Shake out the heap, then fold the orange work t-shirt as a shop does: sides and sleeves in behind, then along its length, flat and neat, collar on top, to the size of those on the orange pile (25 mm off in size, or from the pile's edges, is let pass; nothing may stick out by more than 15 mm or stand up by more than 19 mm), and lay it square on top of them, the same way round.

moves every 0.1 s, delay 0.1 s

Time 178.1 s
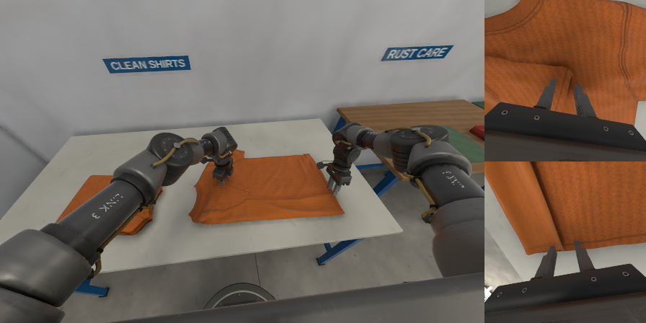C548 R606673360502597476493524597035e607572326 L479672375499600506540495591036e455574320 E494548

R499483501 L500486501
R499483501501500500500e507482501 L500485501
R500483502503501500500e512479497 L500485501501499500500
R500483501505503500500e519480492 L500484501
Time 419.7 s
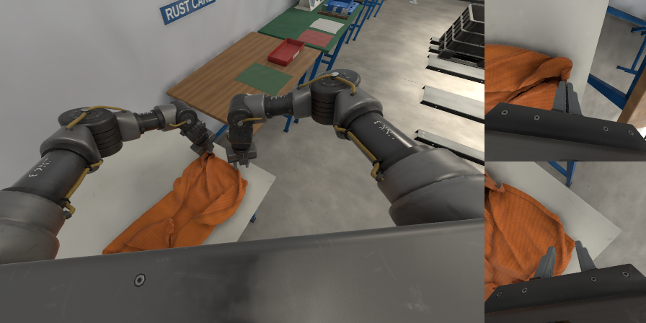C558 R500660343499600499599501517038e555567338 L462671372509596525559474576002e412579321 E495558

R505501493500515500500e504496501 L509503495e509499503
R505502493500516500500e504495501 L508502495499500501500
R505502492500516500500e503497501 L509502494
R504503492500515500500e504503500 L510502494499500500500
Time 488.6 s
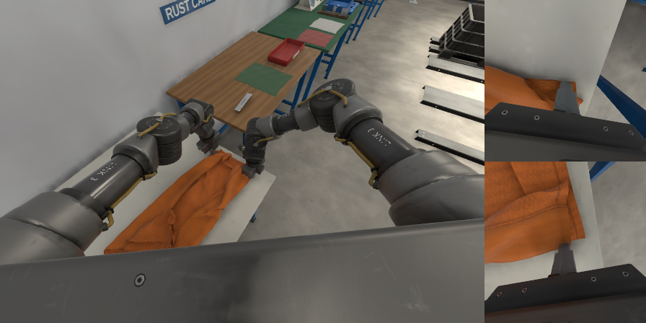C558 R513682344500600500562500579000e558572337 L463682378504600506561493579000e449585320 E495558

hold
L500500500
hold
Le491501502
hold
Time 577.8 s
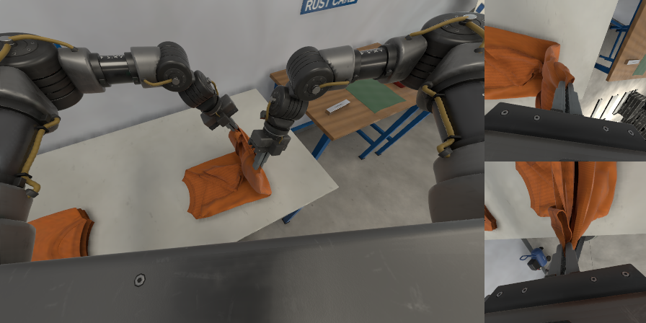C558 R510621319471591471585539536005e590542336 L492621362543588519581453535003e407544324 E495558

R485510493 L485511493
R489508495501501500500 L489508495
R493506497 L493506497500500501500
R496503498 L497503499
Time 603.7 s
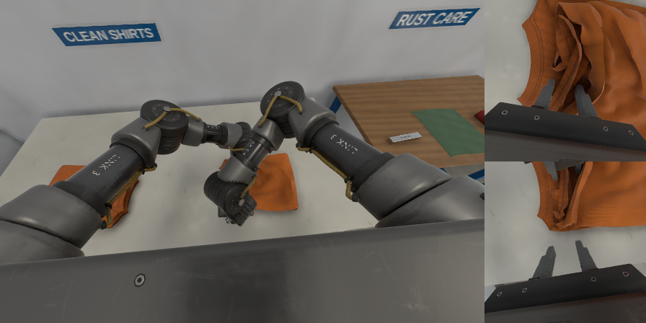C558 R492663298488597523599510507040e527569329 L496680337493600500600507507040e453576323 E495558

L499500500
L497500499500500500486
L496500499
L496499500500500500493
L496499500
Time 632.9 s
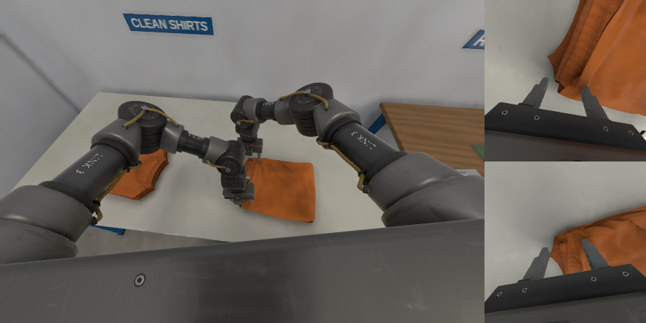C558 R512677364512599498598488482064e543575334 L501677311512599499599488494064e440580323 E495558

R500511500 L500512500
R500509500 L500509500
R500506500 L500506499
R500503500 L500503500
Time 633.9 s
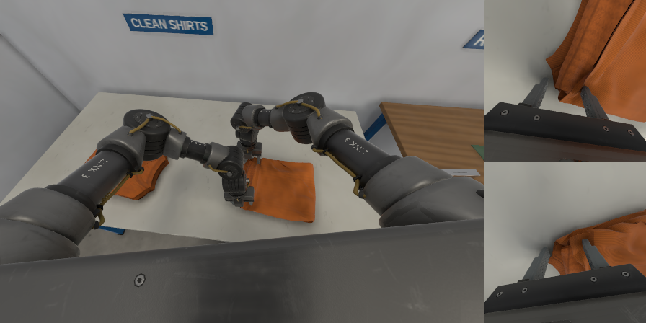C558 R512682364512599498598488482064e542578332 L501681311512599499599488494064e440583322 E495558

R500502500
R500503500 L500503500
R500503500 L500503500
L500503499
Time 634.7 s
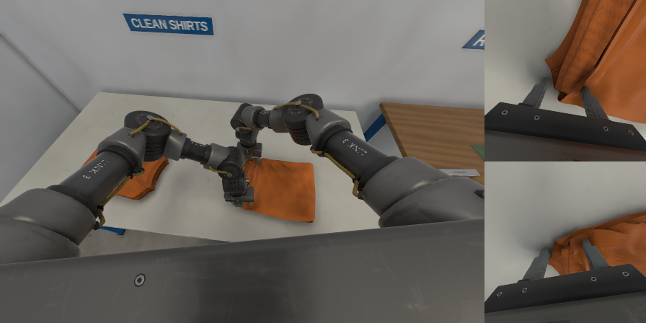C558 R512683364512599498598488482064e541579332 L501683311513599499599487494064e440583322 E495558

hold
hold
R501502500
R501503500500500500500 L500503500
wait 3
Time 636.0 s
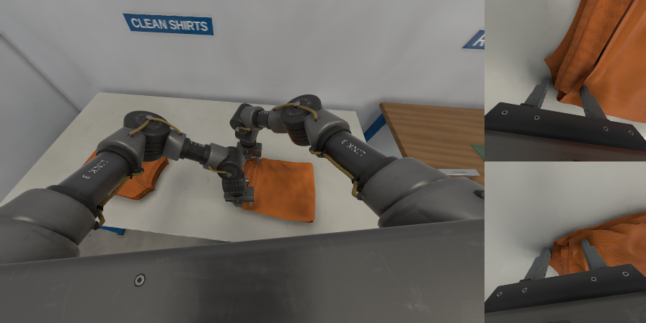C558 R512683365512599498598488482060e540579332 L501683311513599500599487494060e440584322 E495558

R500503500500500500497
hold
R500503500500500501497 L499503500500500501495
hold
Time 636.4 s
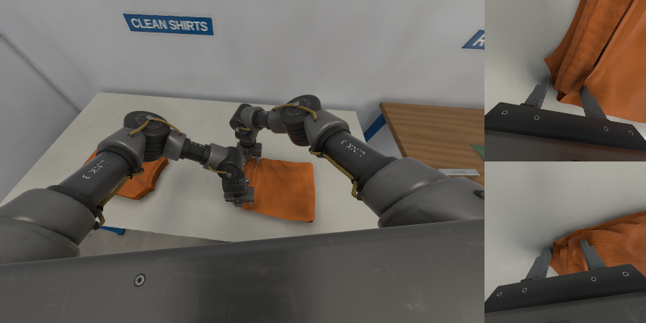C558 R512683364512599498598487482055e540580332 L502683312513599500599487494055e440584322 E495558

R500502501500500501496 L499503500500500501495
hold
R499503500500500500495 L498503500500500501495
hold
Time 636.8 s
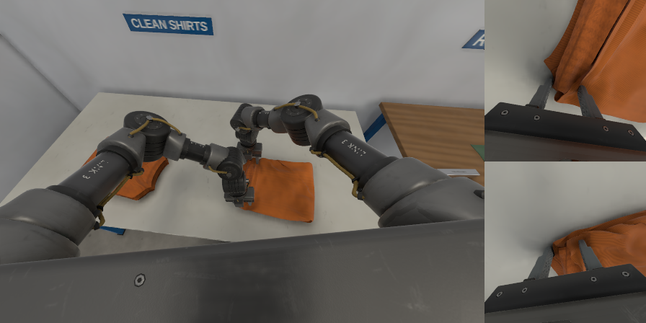C558 R512683365513599498598487482046e540579332 L502682311513599500599487494046e440584322 E495558

R499503500500500501495 L498504500499500501496
hold
R499503501500500501496 L498503500500500501494
hold
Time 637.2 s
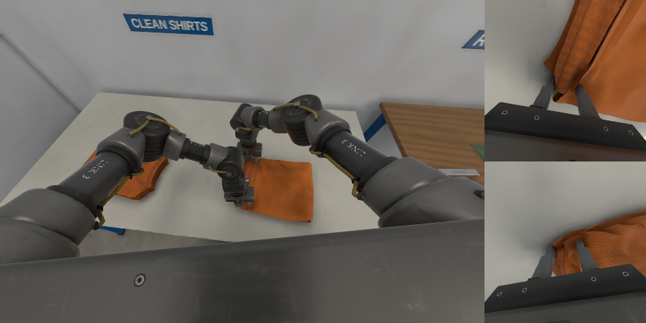C558 R512683364513599498598487482038e540579332 L502682311514599499599486494037e439584322 E495558

R499504501500500501494 L498504501500500502496
R499503501 L498504501
hold
hold
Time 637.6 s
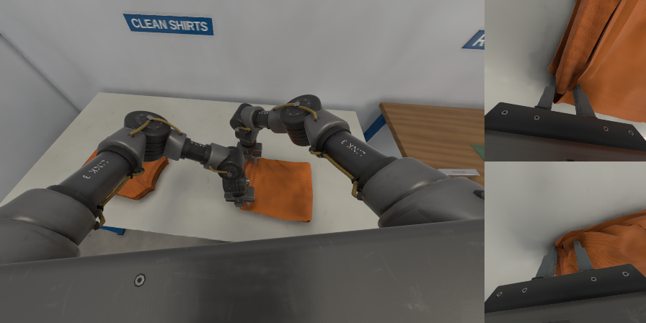C558 R512683365512599498598487482033e540579332 L502682312513599499599487494034e440584323 E495558

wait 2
R500503501500500500495 L498503500500500501494
hold
L498504501
hold
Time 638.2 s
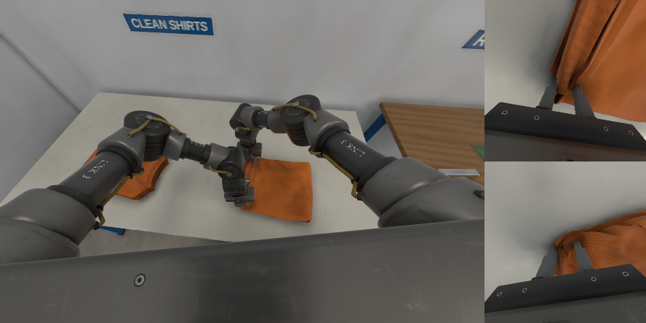C558 R512683364513599498597487482029e539579332 L502682311513599500599487494029e440583322 E495558

R499503501500500501494 L498504500500500501495
hold
R500504501500500501495 L498503501500500501494
hold
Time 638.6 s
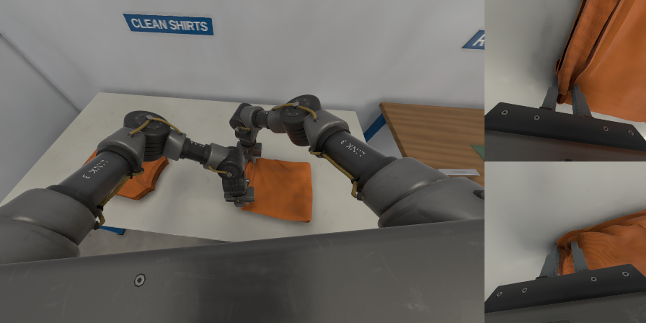C558 R512682365512599497598487482020e540579332 L502682311513599500599487494020e440583323 E495558

R500503500501499500493 L498504500500500501494
hold
R500504500500500500495 L498504500499500501494
hold
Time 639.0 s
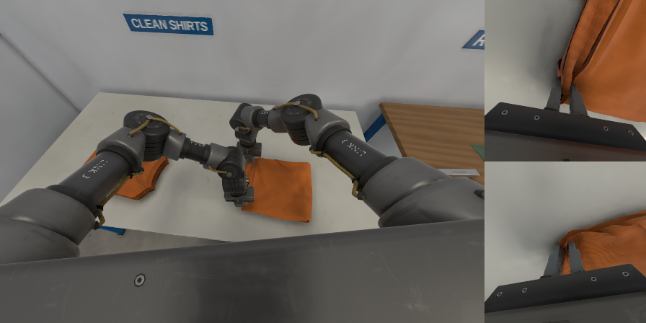C558 R512682365513599498598487482012e540579332 L502682312513599500599487494012e440583323 E495558

R500504500500500501495 L499504500500500501495
R500503500 L499503500
L498504500500500501495
L498504500499500501495
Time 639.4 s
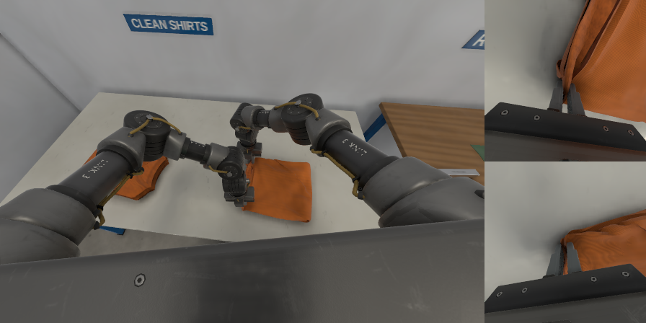C558 R512682365512599498598488482009e541579332 L502682312513599500599487494008e440583323 E495558

R500503501 L498503500
hold
hold
hold
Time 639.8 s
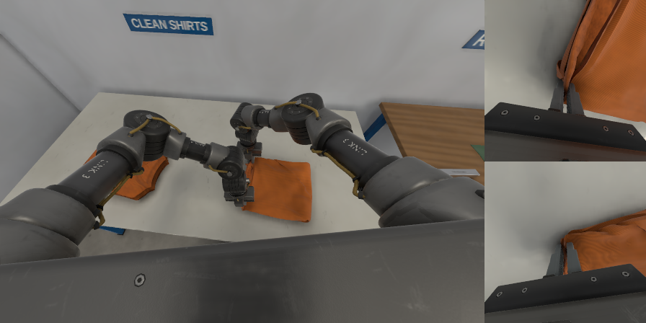C558 R512682365512599498598488482009e541579332 L502682312513599499599487494008e440583323 E495558

hold
R500503500 L499504500
hold
hold
L498503500
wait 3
R500503501
hold
hold
R500503500 L499504500
hold
hold
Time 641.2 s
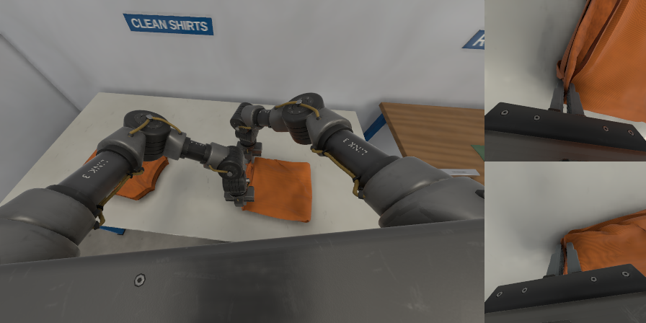C558 R512682365512599498598488482008e541579332 L501682312513599499599487494008e440583323 E495558

L498503500
hold
hold
hold
hold
hold
hold
hold
hold
L499504500
hold
hold
L498503500
hold
hold
hold
hold
hold
L499504500
hold
L499503500
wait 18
R500502501
hold
hold
R500501500 L498502499
L498501499
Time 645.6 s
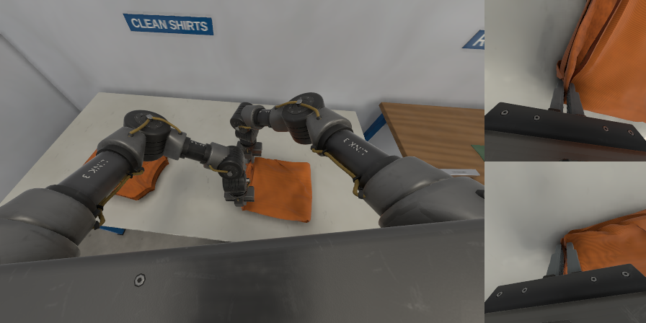C558 R512681365512599498598488482008e541578332 L501682312513599499599487494008e440583323 E495558

R500500501499501500500 L499500500
R500499501 L499499500
R500497501500500500500 L500497500
R501495501 L500496500
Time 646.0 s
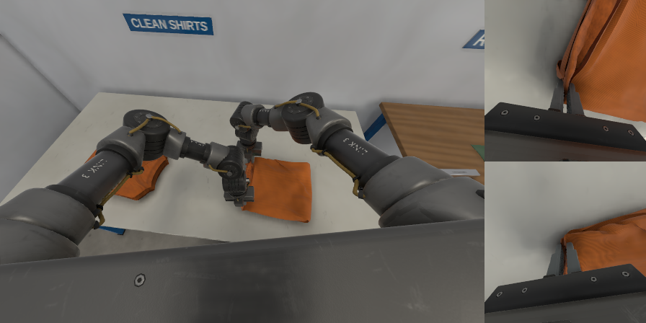C558 R512681364512599497598488482008e541578332 L501681311512599499599488494008e440582323 E495558

R501493500 L500494500
R500492500 L500492499
R500490500 L500490499
R500489500 L500489499
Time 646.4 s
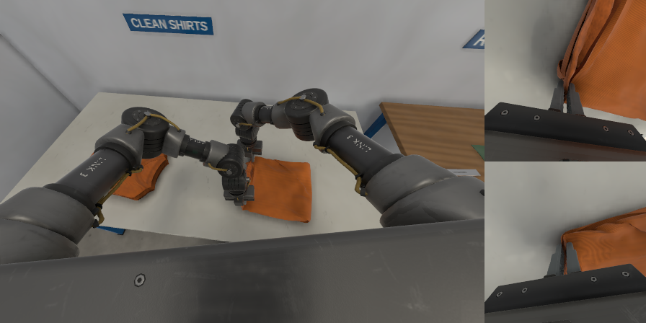C558 R512678364512599498598488482007e543575333 L501678311512599499599488494007e440580323 E495558

R501487501 L501487500
R501487501 L501486500
R501487500 L501487500
R501489499 L500489500
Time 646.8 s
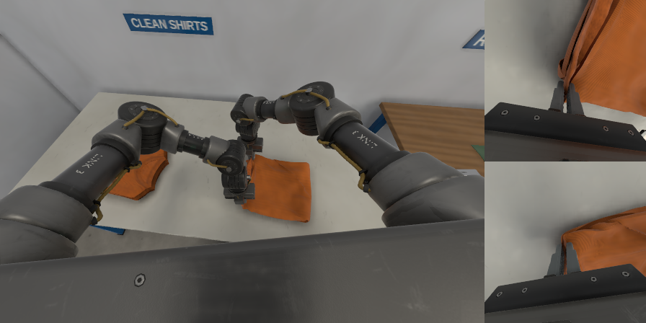C558 R512673364512599498598488482007e545572335 L501673311512599499599488494007e440577324 E495558

R500491500 L501491500
R500493500 L501493500
hold
L500499499
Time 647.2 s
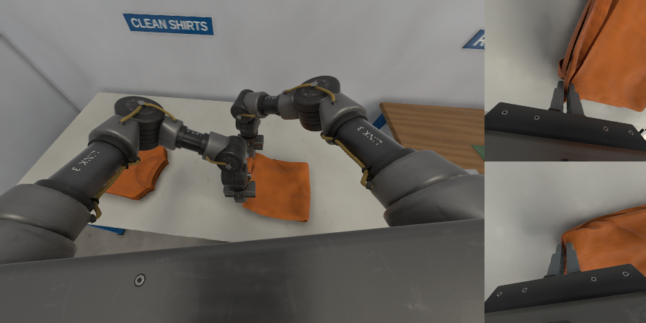C558 R512669364512599498598488482007e547569336 L502669311512599499599488494007e440575325 E495558

hold
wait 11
R500500500500500500497
hold
hold
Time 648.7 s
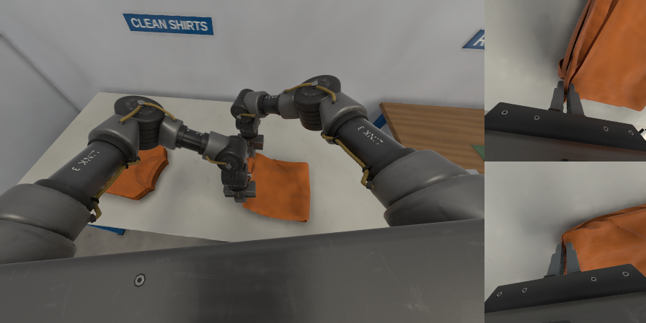C558 R512669364512599497598488482006e547570336 L502669311512599499599488494007e440575325 E495558

R500500500500500500507
hold
hold
hold
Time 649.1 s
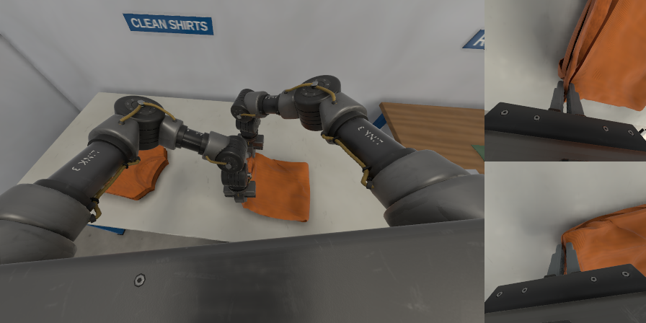C558 R512669364512599497598488482006e547570336 L502669311512599499599488494007e440575325 E495558

hold
hold
R500499500500500500490
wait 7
R500498500 L500498500
R500492500e499491500 L500492500e500491500
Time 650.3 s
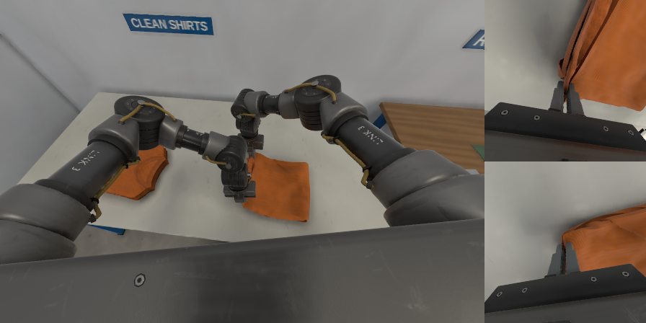C558 R512669364512599497598488482006e547569336 L502669311512599499599488494007e440575325 E495558

R500483500e499483500 L500483500e500482500
R499475500e500476500 L500475500e500475500
R500472499e501474501 L500472499e500474501
R500473499e501475501 L500473499e500475501
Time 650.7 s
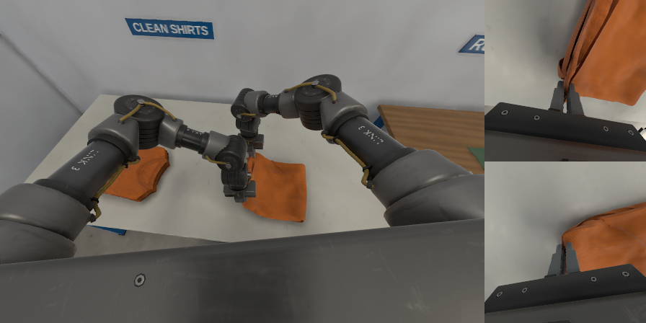C558 R512668364512599497598488482006e547567336 L502669311512599499599488494007e440572325 E495558

R500477500e500477500 L500477500e500477500
R500479500e499479500 L500479500e500479500
R500480500e499479500 L500480500e500480500
R500482500e499481499 L500482499e500482499
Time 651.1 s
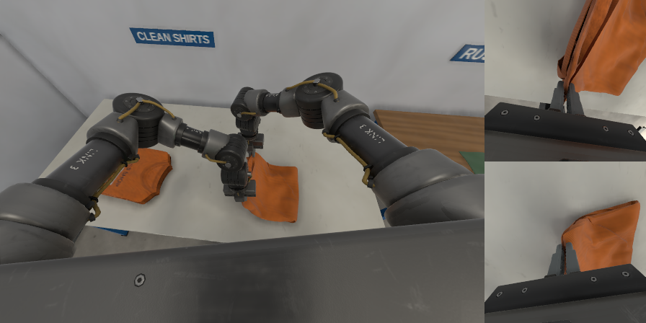C558 R512667364512599497598488482006e547567336 L502668311512599499599488494007e440572325 E495558

R500488500e497487498 L500489500e500487499
R500495500
hold
hold
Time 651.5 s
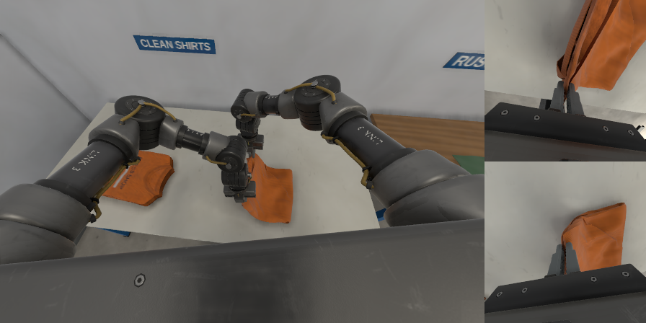C558 R512669364512599497598488482006e546570336 L502670311512599499599488494007e440575325 E495558

hold
L500499499500499500500
hold
hold
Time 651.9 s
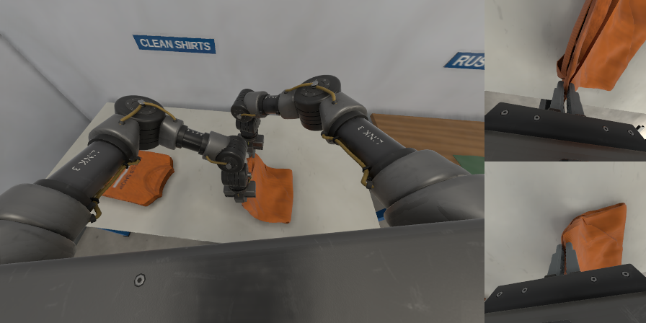C558 R512669364512599497598488482006e547570336 L502670311512599499599488494007e440575325 E495558

hold
L500499500
R500497500 L500497500
R501494500 L500493500500501500500
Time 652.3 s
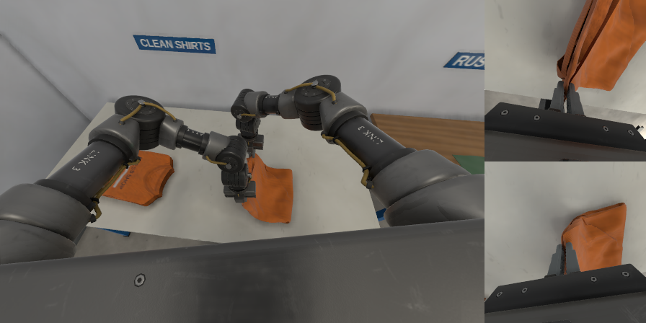C558 R512669364512599497598488482006e547569336 L502669311512599499599488495007e440574325 E495558

R501489500501500501500 L501489499
R501486499 L501486499500501501500
R502482500500500502500 L502483499
R502481500500500502500 L502481499500501502500
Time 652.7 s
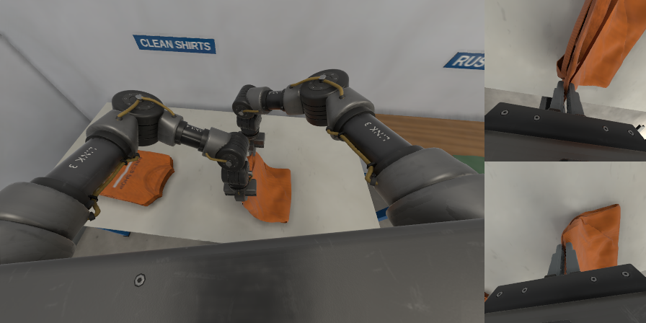C558 R513664364510599498598490482006e551566337 L502664311511599499599489493007e441571326 E495558

R502480500501500502500 L501479499
R501480499501500502500e511482504 L501480499500501502500
R501480500500500502500e509478503 L501480500
R500480500500500502500e509481502 L501480499500502501500
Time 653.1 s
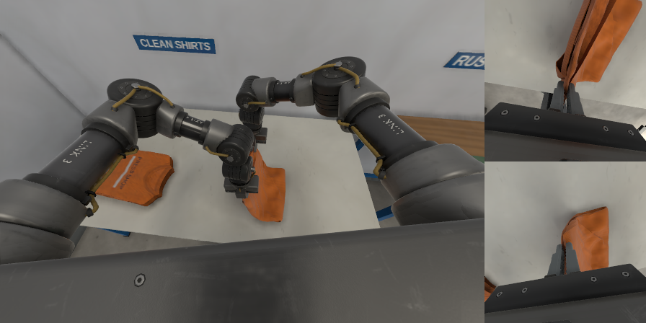C558 R513655364507600499598493482006e556558339 L503656311509600499599491492007e443564327 E495558

R500480500500500503500e510484503 L500479499500502501500
R500479500 L500479499500501502500
R501480500500500502500 L501480500500501502500
R500480500501500502500 L500480499e507476501
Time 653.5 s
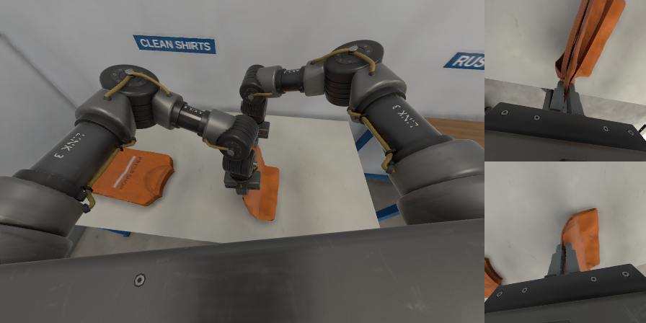C558 R513648364504600499598496482006e560552339 L503647311507600499599493490007e444557328 E495558

R500479500501500503500 L500479500500501501500e506468501
R499480500 L499479500500501501500
R499480500500500501500e504484500 L499480499
R500480500e501477499 L499480500
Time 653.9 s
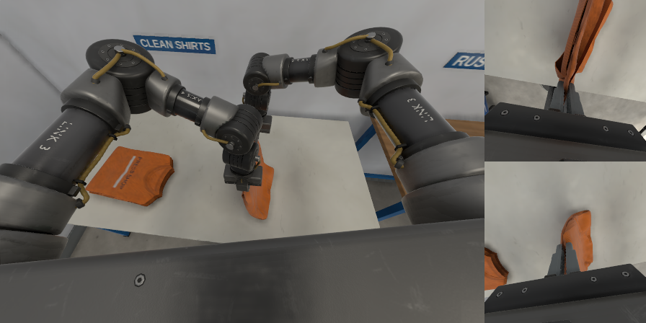C558 R513639364501600500598499482006e563547340 L503639311506600500599494489007e445547328 E495558

R499479500 L499480500
R499479500 L499479499
R499479500 L499479499e499479498
R499480500 L499480500e500474497
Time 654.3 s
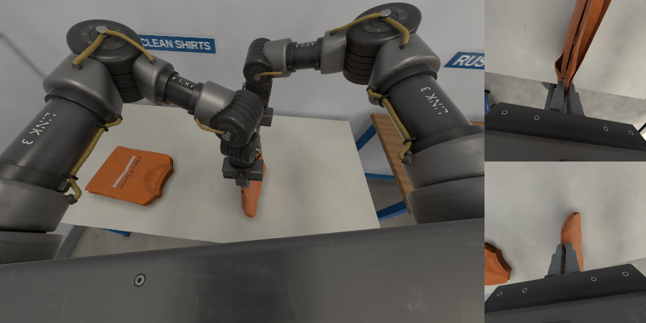C558 R513630364501600500598499482006e563539339 L503630310506600499599494489007e445539327 E495558

R499480500e500482498 L499480500e501470495
R499480500e499477496 L498480500
R498479500 L498479500
R497479500 L497479500
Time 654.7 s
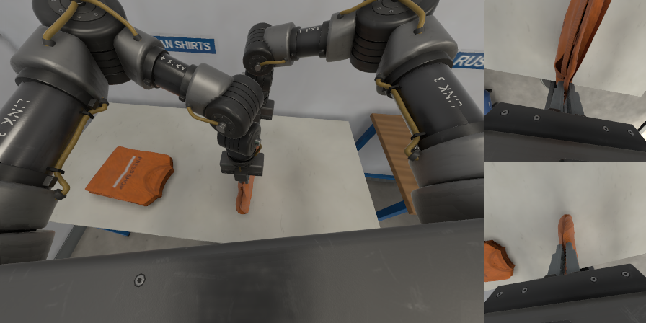C558 R512622364501600500598499482006e562531338 L502622311506600500599494489007e444529326 E495558

R497480500 L497480500
R497480500 L498480500
R498482500e498483496 L498482500
R498483500e496481495 L498484500
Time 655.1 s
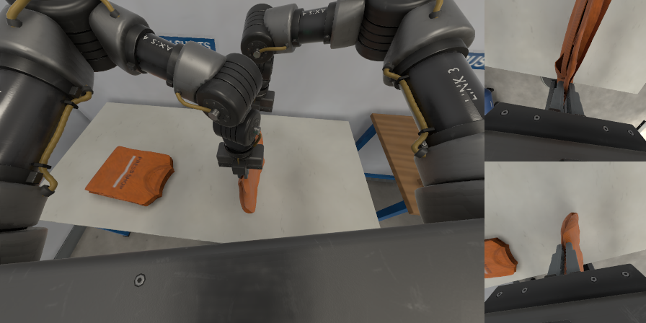C558 R511615364501600500598499482006e562525336 L501614311506600499599494488007e442523324 E495558

R498487500e497484495 L498488500
R498491500 L499492499
L499495499
L500498500
